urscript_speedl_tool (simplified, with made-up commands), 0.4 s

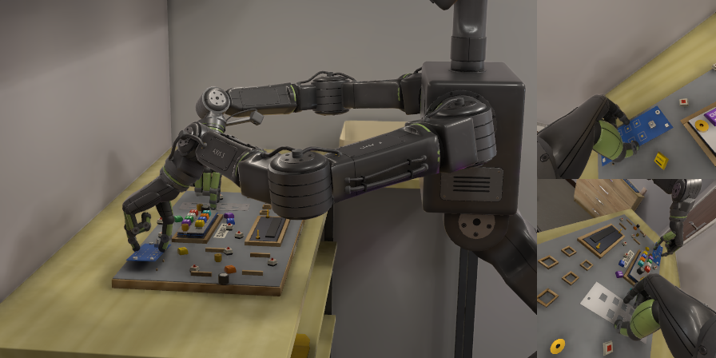R -120 548 1882, 0 100 -1, -7 -1 -100, 21, tips 15 20 125, 15 68 126, 6 44 74, -10 40 66, -21 39 60. L -224 537 1559, -1 100 1, 100 1 -9, 22, tips 15 -19 125, 15 -68 126, 7 -45 64, -10 -43 57, -22 -41 52. Base. Camera 581, 0 26 97, 100 0 0

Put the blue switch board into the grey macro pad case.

right: speedl(in_tool([0.000, 0.001, -0.026, 0.00, 0.00, 0.00]), a=5)
right: rq_move(237)
right: set_thumb([0.001, 0.011, -0.003])
right: set_index([0.001, -0.015, -0.003])
right: set_middle([0.000, 0.000, -0.011])
right: set_ring([0.000, 0.000, -0.011])
right: set_little([-0.001, 0.000, -0.009])
left: speedl(in_tool([0.004, -0.002, 0.018, 0.00, -0.01, 0.08]), a=5)
left: rq_move(236)
left: set_thumb([0.000, 0.000, 0.000])
left: set_index([0.000, 0.000, 0.000])
left: set_middle([0.000, 0.000, 0.000])
left: set_ring([0.000, 0.000, 0.000])
left: set_little([0.000, 0.000, 0.000])
set_base([0.000, 0.000, 0.000])
